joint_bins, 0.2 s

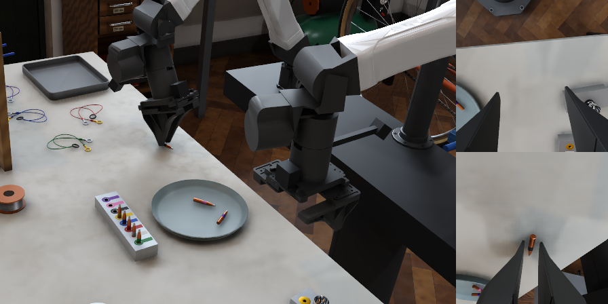R joints 6 33 95 59 65 -107, 434 -231 14, -14 40 -90, -94 -35 -1, 17. L joints 14 27 81 75 88 18, 382 197 113, -6 -2 -100, -7 100 -1, 75. Camera 973 768 686, -49 -70 -52, -85 52 11

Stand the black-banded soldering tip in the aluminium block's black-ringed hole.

147 118 140 112 164 149 58 128 128 128 128 128 128 255
